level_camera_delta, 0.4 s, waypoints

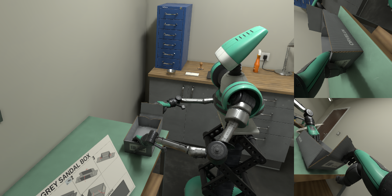R 74 851 1524, -62 67 -41, -56 -74 -37, 52, tips 15 13 124, 21 81 125, 4 80 125, -12 81 121, -27 83 110. L -50 901 1169, -58 81 3, -11 -4 -99, 5, tips 13 -48 124, 21 -67 125, 4 -69 124, -13 -70 122, -27 -69 109. Base. Camera 926, 1 43 90, 100 -2 0

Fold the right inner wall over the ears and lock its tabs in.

R483482446503476496501t500499500i501500500m500500500r500500500 L500508498500500501495t504479491i500508498m500503499r500504499l501502499 B500500500
